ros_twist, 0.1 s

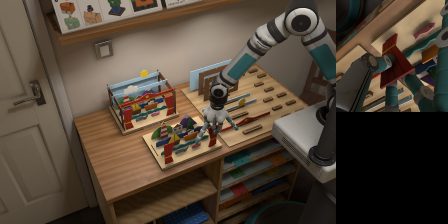R 377 341 120, 5 3 -100, 100 -4 5, 1, tips 0 -8 147, 98 -32 141, 6 6 149, -6 7 147, -100 -32 140. Base. Camera -556 977 1213, 69 -31 -66, -44 -90 -3

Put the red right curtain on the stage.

twist: {linear: {x: -0.003, y: 0.003, z: -0.020}, angular: {x: 0.00, y: 0.00, z: 0.00}}
gripper: {position: 0.000}
thumb: {thumb_x: 0.000, thumb_y: 0.000, thumb_z: 0.000}
index: {index_x: 0.000, index_y: 0.000, index_z: 0.000}
middle: {middle_x: 0.000, middle_y: 0.000, middle_z: 0.000}
ring: {ring_x: 0.000, ring_y: 0.000, ring_z: 0.000}
little: {little_x: 0.000, little_y: 0.000, little_z: 0.000}
cmd_vel: {linear: {x: 0.000, y: 0.000}, angular: {z: 0.00}}
